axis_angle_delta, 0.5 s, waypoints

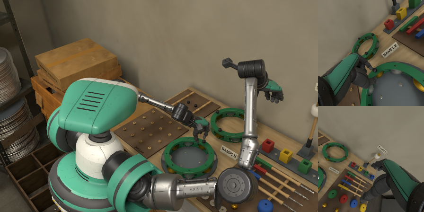R 536 -307 417, 0 0 -100, 100 0 0, 96, tips 15 -12 123, 21 106 124, 4 106 125, -13 107 122, -28 104 102. L 545 -34 83, 0 0 -100, -100 9 0, 13, tips 15 -27 125, 15 -67 126, 7 -43 73, -10 -40 66, -21 -39 60. Base. Camera -286 -774 1107, 50 62 -60, 74 -67 -6

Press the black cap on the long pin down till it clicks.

right position: 0.0 0.0 0.0
left position: -0.6 0.2 -0.2; rotation: 0.53 0.84 0.15 0.1; gripper: 1.4; thumb: 0.0 -0.1 0.0; index: -0.1 0.1 0.0; middle: 0.0 0.0 0.0; little: 0.0 0.0 0.0
base: 0.0 0.0 0.0
